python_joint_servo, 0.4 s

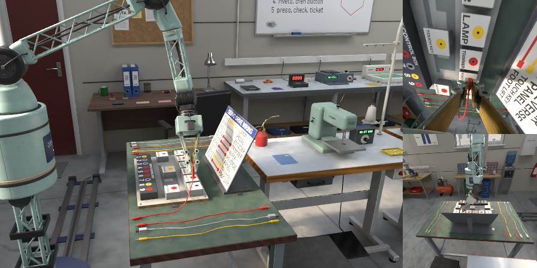R joints -7 62 107 117 -33 -23, 749 -77 890, -2 -49 -87, 100 0 -2, 10. Torso joints 346. Base. Camera 489 -1459 1556, 20 92 -34, 98 -21 0
arm.servo_j([-0.123, 1.086, 1.860, 2.040, -0.576, -0.400])
arm.gripper.move(0.010)
torso.move(0.346)
base.move(0.000, 0.000, 0.000)

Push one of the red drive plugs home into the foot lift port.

arm.servo_j([-0.123, 1.093, 1.859, 2.028, -0.572, -0.388])
arm.gripper.move(0.000)
